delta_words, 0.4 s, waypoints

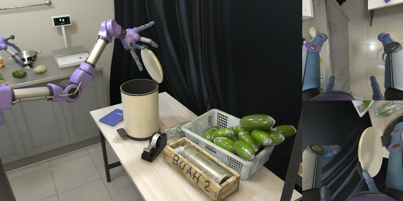R -35 477 1604, 75 53 40, -61 30 74, 108, tips 0 -64 179, 144 0 159, -1 63 178, -144 0 160. L -979 580 1765, 13 92 37, 93 2 -37, 195, tips 0 110 179, 110 0 179, 0 -110 179, -110 0 179. Camera 1812, -2 46 89, 100 4 0

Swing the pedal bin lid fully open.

R right 56 up 10 away 28 tipaway 4 cw 2 open 1t500500500i503500497m501501500r497500497 L right 0 tipaway 0
